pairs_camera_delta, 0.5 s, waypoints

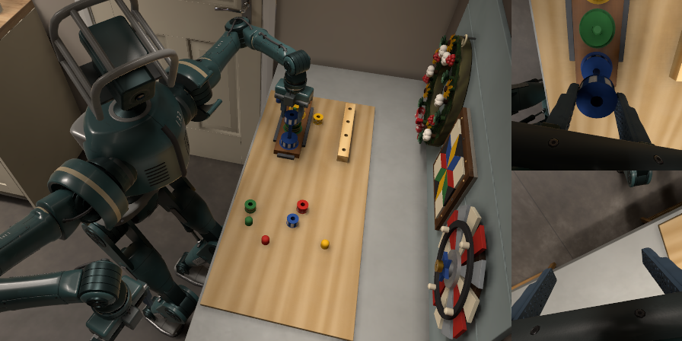R -260 320 873, 0 63 78, 47 -68 56, 110. L 117 -178 1377, -1 63 78, 90 34 -27, 45. Base. Camera 1121, 0 -63 -78

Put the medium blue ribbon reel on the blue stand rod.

L: position x=+0 y=+17 z=+21 rotation rx=+0.1 ry=+0.0 rz=+0.0 grip=-10 | base forward=+0 left=+0 turn_left=+0.0
